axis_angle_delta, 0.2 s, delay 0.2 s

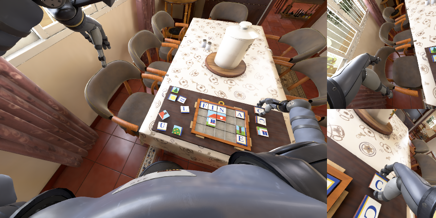R 383 -719 32, 0 0 -100, 88 -47 0, 51, tips 15 13 124, 24 79 125, 6 79 125, -10 40 59, -21 40 53. L 539 130 420, 0 0 -100, -100 0 0, 96, tips 15 12 123, 21 -106 124, 4 -106 125, -13 -107 122, -28 -104 102. Base. Camera 119 -13 653, 53 -9 -84, -18 -98 0

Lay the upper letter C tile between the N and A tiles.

right position: 0.3 3.6 2.8; rotation: -0.66 -0.75 0.03 1.0; gripper: 3.6; thumb: 0.1 1.0 -0.1; index: -0.1 -0.5 0.0; middle: 0.0 -0.5 -0.1; ring: -0.1 0.2 -0.2; little: 0.0 0.1 -0.2
left position: 0.0 0.0 0.0
base: 0.0 0.0 0.0
